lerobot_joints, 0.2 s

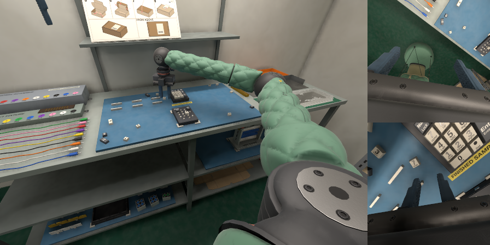R joints 82 62 -75 94 87 -98 86, 804 -482 53, -1 0 -100, -82 -58 0, 34. L joints 125 25 -88 97 -56 102 -104, 641 -27 436, 0 0 -100, 0 -100 0, 110. Torso joints 485. Base. Camera 129 -59 459, 62 -51 -60, -64 -77 0
{"right_j1.pos": 81.6, "right_j2.pos": 62.1, "right_j3.pos": -74.7, "right_j4.pos": 94.0, "right_j5.pos": 86.6, "right_j6.pos": -97.9, "right_j7.pos": 85.8, "right_grip.pos": 31, "left_j1.pos": 125.0, "left_j2.pos": 25.4, "left_j3.pos": -87.8, "left_j4.pos": 97.3, "left_j5.pos": -56.4, "left_j6.pos": 101.7, "left_j7.pos": -103.8, "left_grip.pos": 100, "t1.pos": 485.4, "forward.pos": 0.0, "left.pos": 0.0, "turn_left.pos": 0.0}

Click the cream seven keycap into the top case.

{"right_j1.pos": 81.9, "right_j2.pos": 60.2, "right_j3.pos": -74.7, "right_j4.pos": 89.2, "right_j5.pos": 85.4, "right_j6.pos": -97.9, "right_j7.pos": 70.8, "right_grip.pos": 31, "left_j1.pos": 125.0, "left_j2.pos": 25.4, "left_j3.pos": -87.8, "left_j4.pos": 97.4, "left_j5.pos": -56.4, "left_j6.pos": 101.6, "left_j7.pos": -103.7, "left_grip.pos": 100, "t1.pos": 485.3, "forward.pos": 0.0, "left.pos": 0.0, "turn_left.pos": 0.0}
